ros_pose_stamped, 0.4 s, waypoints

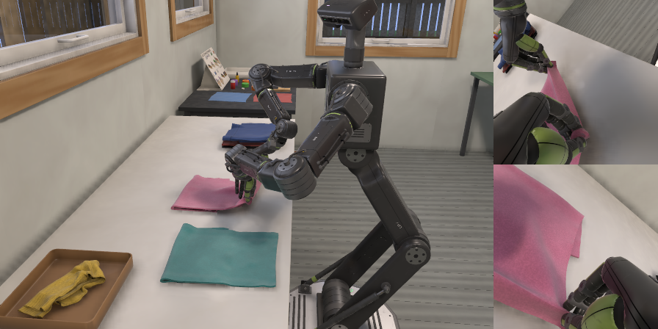R 337 -83 848, -1 -5 -100, 96 -27 0, 0, tips 17 35 124, 22 51 126, 5 44 124, -13 47 122, -28 49 109. L 357 140 847, 10 -2 -100, 18 98 0, 0, tips 18 -50 122, 22 -66 125, 5 -63 125, -13 -59 122, -27 -62 109. Base. Camera 183 1492 1534, 12 -92 -38, -99 -13 0
right_pose: {position: {x: 0.3374, y: -0.0832, z: 0.8475}, orientation: {x: 0.798, y: 0.603, z: -0.020, w: 0.015}}
right_gripper: {position: 0.0000}
right_thumb: {thumb_x: 0.0167, thumb_y: 0.0346, thumb_z: 0.1244}
right_index: {index_x: 0.0215, index_y: 0.0506, index_z: 0.1257}
right_middle: {middle_x: 0.0052, middle_y: 0.0440, middle_z: 0.1238}
right_ring: {ring_x: -0.0127, ring_y: 0.0469, ring_z: 0.1218}
right_little: {little_x: -0.0276, little_y: 0.0491, little_z: 0.1093}
left_pose: {position: {x: 0.3569, y: 0.1396, z: 0.8469}, orientation: {x: 0.091, y: 0.995, z: -0.003, w: 0.048}}
left_gripper: {position: 0.0000}
left_thumb: {thumb_x: 0.0181, thumb_y: -0.0504, thumb_z: 0.1222}
left_index: {index_x: 0.0218, index_y: -0.0662, index_z: 0.1251}
left_middle: {middle_x: 0.0045, middle_y: -0.0631, middle_z: 0.1250}
left_ring: {ring_x: -0.0129, ring_y: -0.0589, ring_z: 0.1219}
left_little: {little_x: -0.0273, little_y: -0.0616, little_z: 0.1093}
base: {forward: 0.0000, left: 0.0000, turn_left: 0.000}

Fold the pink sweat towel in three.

right_pose: {position: {x: 0.3275, y: -0.0819, z: 0.8323}, orientation: {x: 0.798, y: 0.603, z: -0.020, w: 0.014}}
right_thumb: {thumb_x: 0.0201, thumb_y: 0.0712, thumb_z: 0.1054}
right_index: {index_x: 0.0184, index_y: 0.0275, index_z: 0.1141}
right_middle: {middle_x: 0.0049, middle_y: 0.0370, middle_z: 0.1196}
right_little: {little_x: -0.0275, little_y: 0.0491, little_z: 0.1093}
left_pose: {position: {x: 0.3486, y: 0.1414, z: 0.8313}, orientation: {x: 0.089, y: 0.995, z: -0.004, w: 0.048}}
left_thumb: {thumb_x: 0.0198, thumb_y: -0.0777, thumb_z: 0.1055}
left_index: {index_x: 0.0205, index_y: -0.0463, index_z: 0.1182}
left_middle: {middle_x: 0.0042, middle_y: -0.0538, middle_z: 0.1206}
left_little: {little_x: -0.0272, little_y: -0.0617, little_z: 0.1093}
